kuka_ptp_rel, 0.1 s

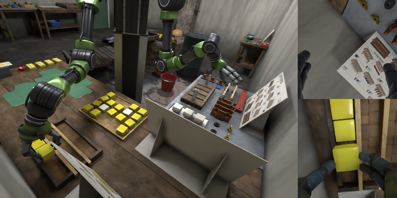R joints 3 29 69 -25 -67 -139, 695 -296 89, -1 0 -100, -76 65 1, 41, tips 0 -30 145, 12 28 147, -12 29 147. L joints 36 1 135 -32 -110 -43, 416 547 287, 61 56 -56, -77 25 -59, 126, tips 0 75 145, 12 -74 147, -12 -74 147. Torso joints 650. Base. Camera 1061 21 622, -80 12 -58, 7 99 11

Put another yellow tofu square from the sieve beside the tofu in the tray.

R: PTP_REL {A1 0.00, A2 0.09, A3 -0.17, A4 -0.01, A5 0.06, A6 0.03}
R: GRIP(26.0)
